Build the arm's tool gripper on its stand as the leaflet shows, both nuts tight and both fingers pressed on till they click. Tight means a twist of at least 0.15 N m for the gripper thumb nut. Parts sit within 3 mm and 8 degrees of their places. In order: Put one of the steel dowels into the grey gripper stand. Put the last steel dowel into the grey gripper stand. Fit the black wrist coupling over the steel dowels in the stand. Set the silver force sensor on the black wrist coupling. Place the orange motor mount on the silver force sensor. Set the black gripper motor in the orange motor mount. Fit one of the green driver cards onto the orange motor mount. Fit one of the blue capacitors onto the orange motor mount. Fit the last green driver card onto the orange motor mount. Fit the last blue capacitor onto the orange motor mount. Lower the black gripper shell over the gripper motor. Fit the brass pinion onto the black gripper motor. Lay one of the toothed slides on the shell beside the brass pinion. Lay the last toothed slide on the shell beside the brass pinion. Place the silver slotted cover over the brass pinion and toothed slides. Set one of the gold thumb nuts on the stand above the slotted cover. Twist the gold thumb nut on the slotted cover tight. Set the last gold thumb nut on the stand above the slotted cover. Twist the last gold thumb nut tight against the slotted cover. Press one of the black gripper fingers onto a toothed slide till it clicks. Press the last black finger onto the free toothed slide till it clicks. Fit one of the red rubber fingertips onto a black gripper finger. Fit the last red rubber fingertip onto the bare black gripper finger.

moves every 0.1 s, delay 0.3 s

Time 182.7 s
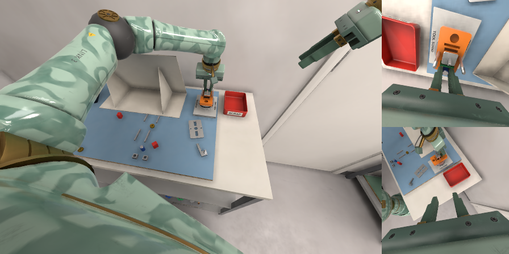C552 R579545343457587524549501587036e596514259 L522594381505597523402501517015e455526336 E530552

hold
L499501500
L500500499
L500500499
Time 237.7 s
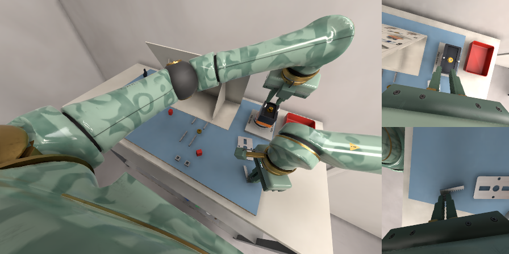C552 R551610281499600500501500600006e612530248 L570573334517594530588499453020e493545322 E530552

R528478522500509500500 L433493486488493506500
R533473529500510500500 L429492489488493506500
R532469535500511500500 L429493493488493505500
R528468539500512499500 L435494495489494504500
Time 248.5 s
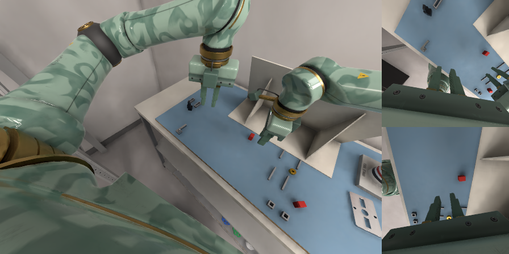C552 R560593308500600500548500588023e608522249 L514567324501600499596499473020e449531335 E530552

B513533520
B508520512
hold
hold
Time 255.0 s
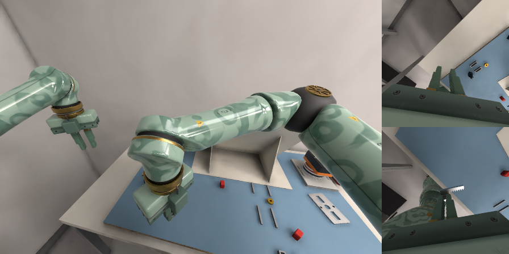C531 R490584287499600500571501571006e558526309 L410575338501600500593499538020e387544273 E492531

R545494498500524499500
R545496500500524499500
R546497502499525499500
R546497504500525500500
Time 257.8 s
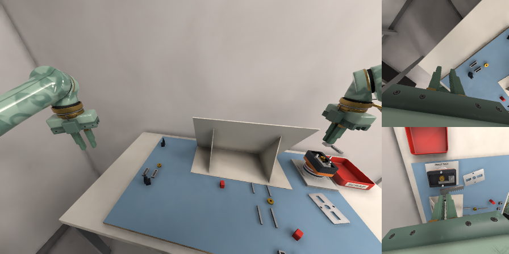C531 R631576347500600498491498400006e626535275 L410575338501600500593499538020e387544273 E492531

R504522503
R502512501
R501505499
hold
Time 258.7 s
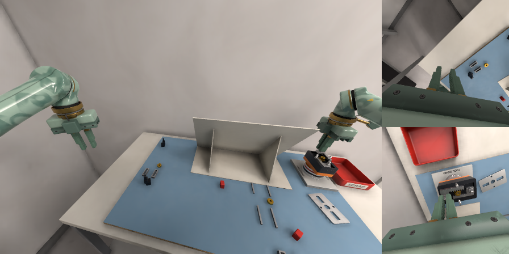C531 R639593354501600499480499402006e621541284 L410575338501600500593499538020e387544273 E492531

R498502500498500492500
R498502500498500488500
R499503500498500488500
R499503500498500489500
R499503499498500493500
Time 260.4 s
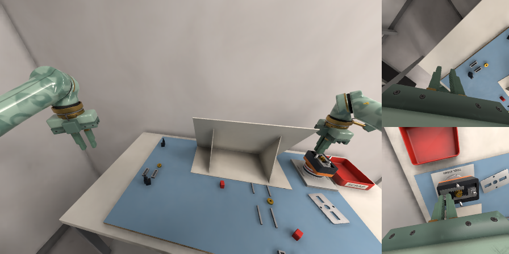C531 R638596354502600499480499402006e621543284 L410575338501600500593499538020e387544273 E492531

hold
R500500499500500500514
R500500499500500500508
hold
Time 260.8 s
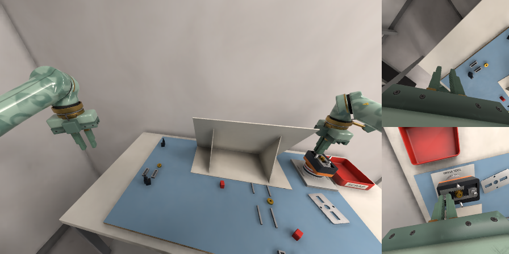C531 R638596354502600499480499402006e621543284 L410575338501600500593499538020e387544273 E492531

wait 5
R500499500
hold
hold
R499491499
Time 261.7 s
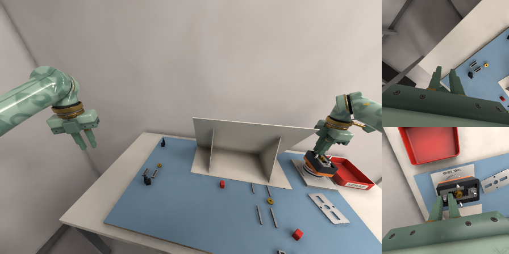C531 R638596354502600499480499402014e621543284 L410575338501600500593499538020e387544273 E492531

R498482496500497500500
R495475481500488499500
R491477465500477497540
R487492450500466496540
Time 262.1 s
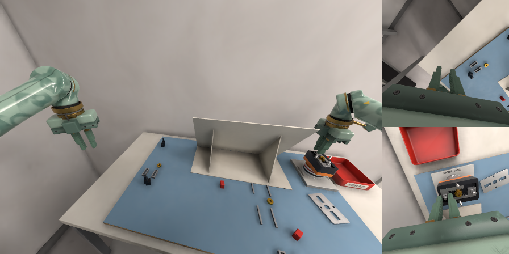C531 R638594354502600499481499402014e621542284 L410575338501600500593499538020e387544273 E492531

R484510444500458495540
R483522444501452495521
R483527448502449496500
R484529455503448496500
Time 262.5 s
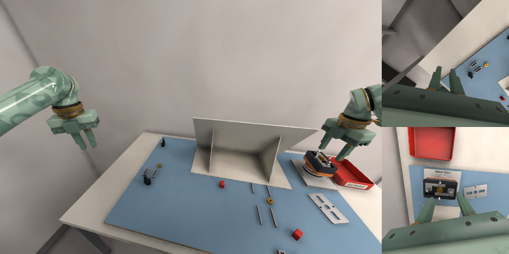C531 R634588339507600501519500402062e630541269 L410575338501600500593499538020e387544273 E492531

R484530461503448496500e507513450
R485531471504449497500e503513457 Le500501501
R487531479505451499500e501510464
R490529487505460500500e499504476
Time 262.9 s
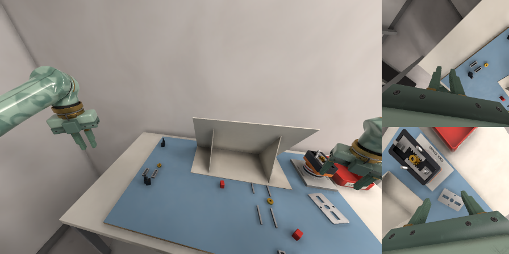C531 R627599319510599512580499439074e638546244 L410575338501600500593499538020e387544273 E492531

R493526492503473501500e500503488
R496517497502485501500
hold
R500500499500499500500
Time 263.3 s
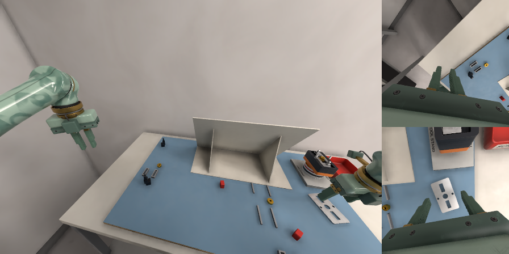C531 R623611312502598521600498498074e639550230 L410575338501600500593499538020e387544274 E492531

R500499499
hold
R500504499
R500510499
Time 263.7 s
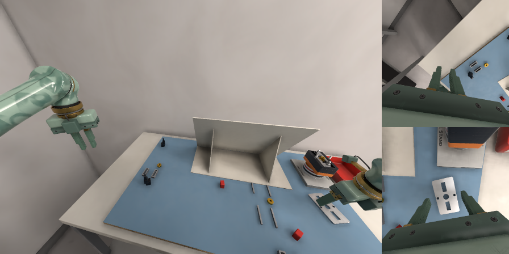C531 R622614311500597522600499507074e639550228 L410575338501600500593499538020e387544273 E492531

R500514499
R500514500
R500510500
R500505500
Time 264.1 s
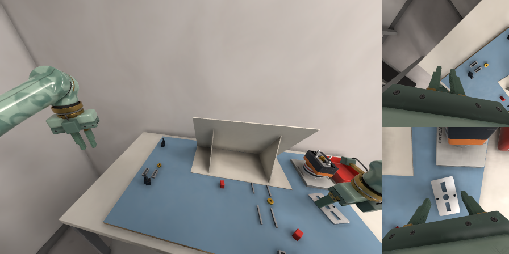C531 R622617311500598522600499507074e639550229 L410575338501600500593499538020e387544273 E492531

hold
hold
R500499499500500500473
hold
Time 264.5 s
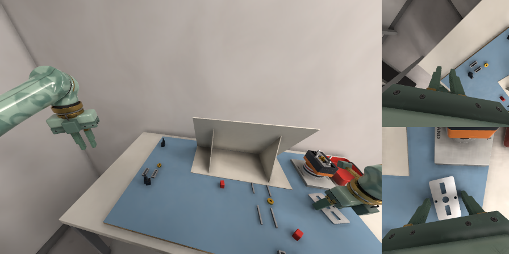C531 R622621311500598522600499507074e639550230 L410575338501600500593499538020e387544273 E492531

hold
hold
hold
hold
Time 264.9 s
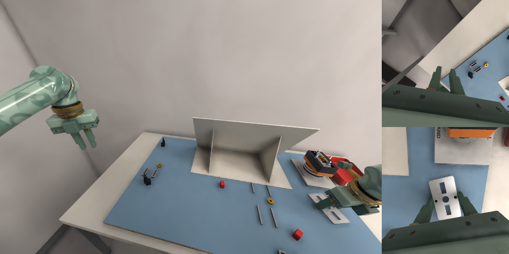C531 R622621311499598522600499507057e639550229 L410575338501600500593499538020e387544273 E492531

R501491500500507500500
R502480500500516500500
R504463501500529500500e500501499
R505451501500539500500e500500504
R506447503500546500500e502497513
R507452505499548499500e502494522
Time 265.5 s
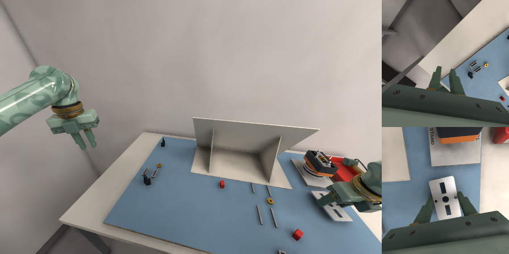C531 R622615311503598522600499491057e639550229 L410575338501600500593499538020e387544273 E492531

R507466506499549500500
R507480508499550500500
R507489510499550500500
R507493512500549499500
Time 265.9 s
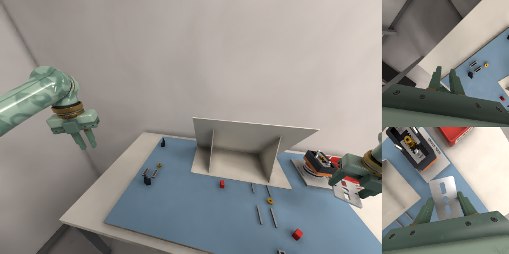C531 R625595313516597516573499432057e639549233 L410575338501600500593499538020e387544273 E492531

R507495514500548499500
R507496515500548500500
R507495517500549500500
R507495519500549499500
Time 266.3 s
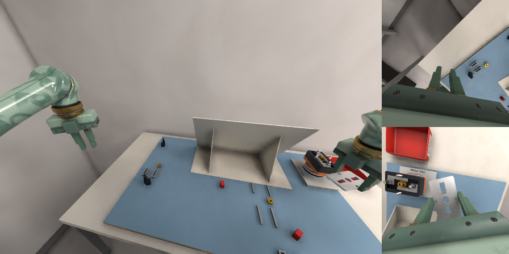C531 R628591317523597502510500400057e638546245 L410575338501600500593499538020e387544273 E492531

R507495522500548499500
R507496524500548500500e487492532
R508495526501548500500
R508495529501548499500
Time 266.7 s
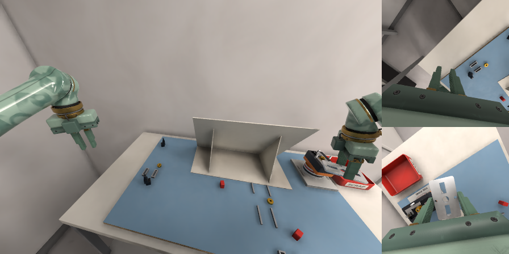C531 R631589325519597486442500419057e635543259 L410575338501600500593499538020e387544273 E492531

R507498530500547499500
R507500530500544499500
R506504525501534499500
R504508517501522499500
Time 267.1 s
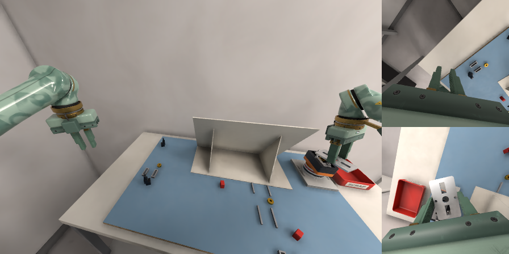C531 R634588336506597477403500475057e628540274 L410574338501600500593499538020e387544273 E492531

R503506508501511499500
hold
hold
hold
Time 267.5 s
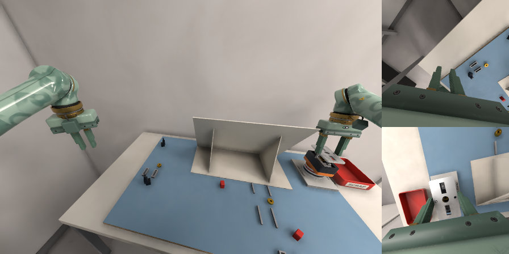C531 R636590345496597477402501520057e617541288 L410574338501600500593499538020e387544273 E492531

hold
R500501499
R500503499
R500503499
R500502500
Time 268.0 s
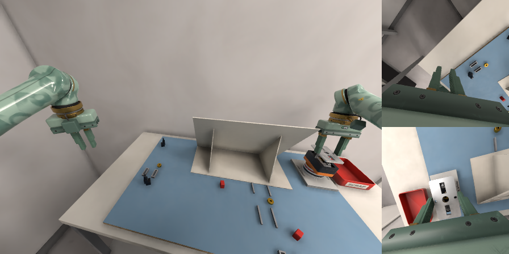C531 R636590345496597478402501521057e616541288 L410574338501600500593499538020e387544273 E492531

R500501500
R500501499
R500502499
R500503499
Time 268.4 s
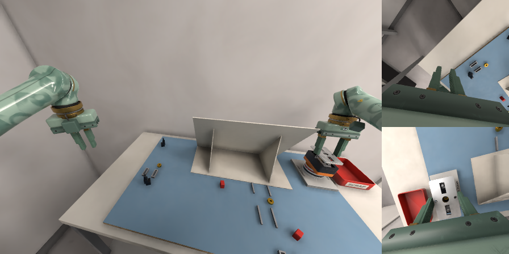C531 R636592345496597477402501521057e617542288 L410574338501600500593499538020e387544273 E492531

R500503500
R500504500
R500505499
R500505499
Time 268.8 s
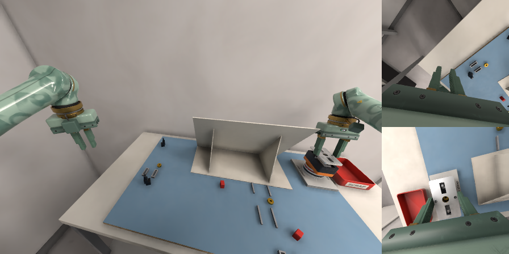C531 R636593345496597477402501520057e617543288 L410574338501600500593499538020e387544273 E492531

R500505499
R500505500
R500503500
R500501500
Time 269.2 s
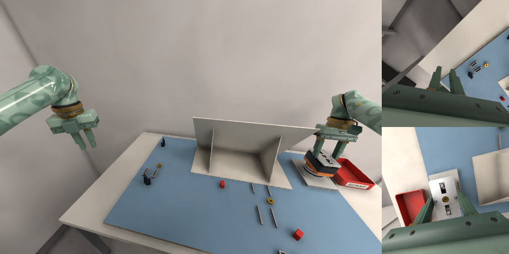C531 R636595345496597477402501521057e617544288 L410574338501600500593499538020e387544273 E492531

hold
R500500499
hold
hold
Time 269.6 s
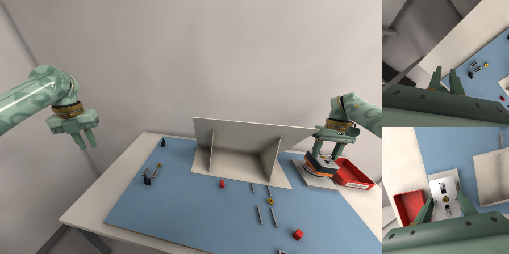C531 R636597345496597477402501520057e617545288 L410574338501600500593499538020e387544273 E492531

R500500500500500500514
R500500500500500500508
hold
hold
hold
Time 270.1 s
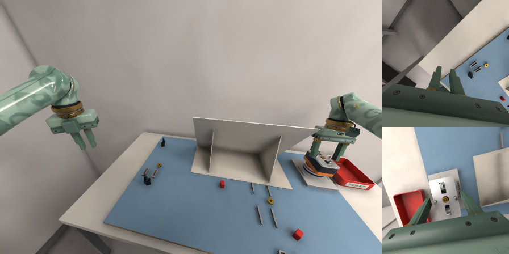C531 R636597345496597477402501520070e617545288 L410574338501600500593499538020e387544273 E492531

hold
R500491499
R500482498500499500471
R499476493501494500500
R498477485501486500500
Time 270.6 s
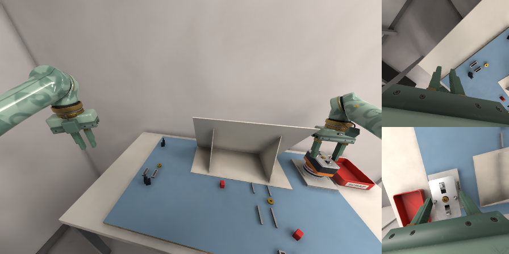C531 R636597345496597477402501520065e617545288 L410574338501600500593499538020e387544273 E492531

R494484471502474500500
R492501462502464500500
R488511458502456501500
R484513458502451502500
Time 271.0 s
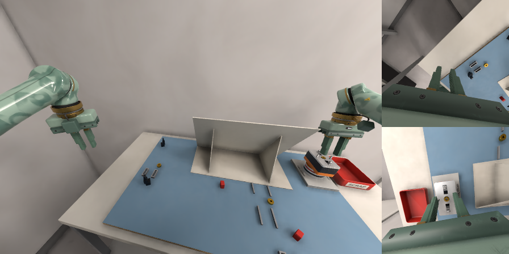C531 R636588341500598478400501507036e621541284 L410574338501600500593499538020e387544273 E492531

R479512461502449503500
R475512465502449504500
R472512471502449504500
R469513475501448504500
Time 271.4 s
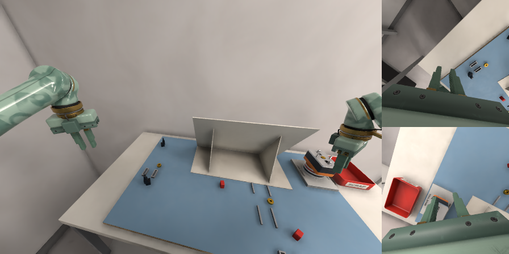C531 R630592325511598486416501445036e633543263 L410575338501600500593499538020e387544273 E492531

R465512480500449504500
R461512484500449504500
R458512490499449505500
R456512494499449505500
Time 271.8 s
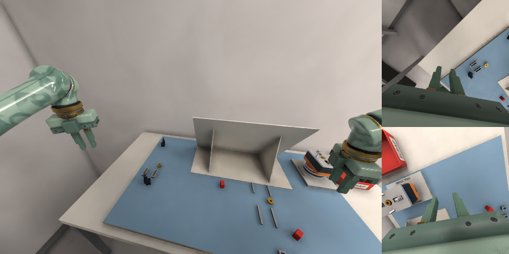C531 R618597314513599497475500403036e638545248 L410574338501600500593499538020e387544273 E492531

R452513498498449504500
R449513502498449503500
R447516506497450503500e490500539
R447519510497452503500e485497546
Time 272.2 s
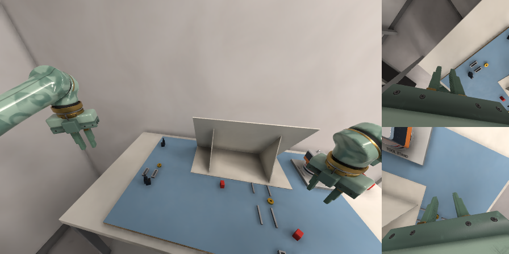C531 R601602310507600503546499411036e638545247 L410574338501600500593499538020e387544273 E492531

R456520510498461503500e484500540
R469519508498473502500e487502530
R483513504499486501500e491502518
R494505502
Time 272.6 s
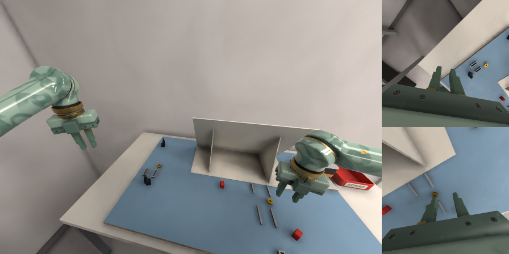C531 R579610313502600501593499463036e634546262 L410575338501600500593499538020e387544274 E492531

hold
hold
R500505500
R500511500
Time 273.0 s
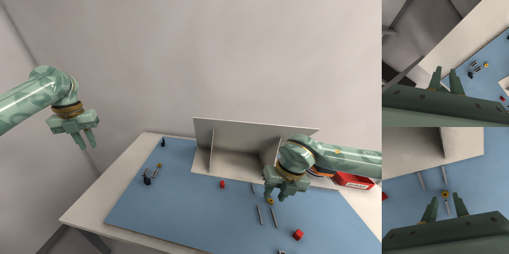C531 R573614314501600500598499480036e630546270 L410575338501600500593499538020e387544273 E492531

R500514500
R500514500
R500509499500499500500
R500504499
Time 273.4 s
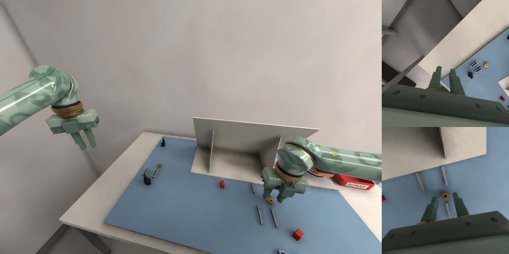C531 R573617314501600500598499480036e630547271 L410575338501600500593499538020e387544273 E492531

hold
R500500500
R500500500500500500464
hold
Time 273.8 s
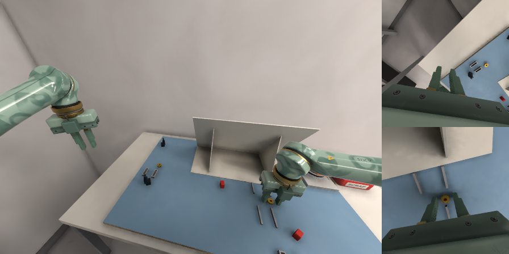C531 R573620314501600500598499481036e629548271 L410575338501600500593499538020e387544273 E492531

hold
hold
hold
hold
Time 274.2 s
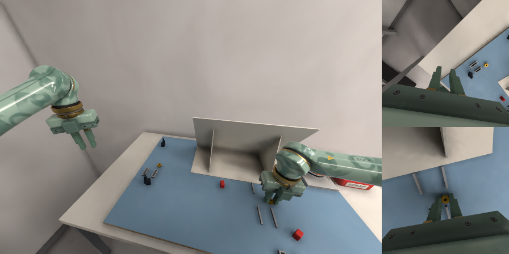C531 R573621314501600500598499481019e629548272 L410575338501600500593499538020e387544273 E492531

R500491500
R500481500
R500465499
R500453499
R500443499500500500500
R500441499
